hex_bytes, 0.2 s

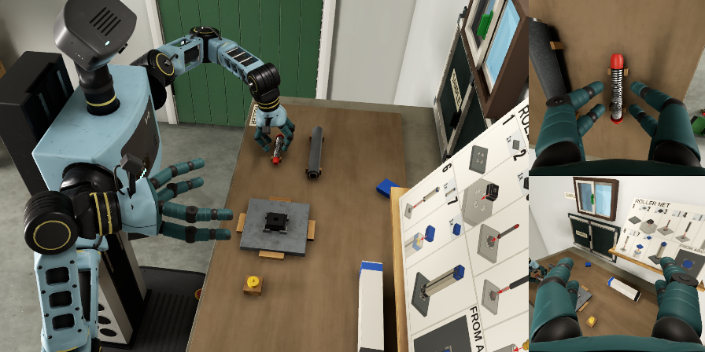R -90 548 493, 91 19 36, 39 -12 -91, 112, tips 19 -66 131, 19 66 131, -19 66 131, -19 -66 131. L 26 940 1056, 16 99 -3, -98 16 14, 35, tips 19 26 131, 19 -25 131, -19 -25 131, -19 26 131. Base. Camera 993, -1 71 70, 100 1 0

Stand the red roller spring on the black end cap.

8008008008008008000008008008008008008008008008008008008008057FB862800800800D4B8007DA7F48008297F38008297F58007D77F5800800800
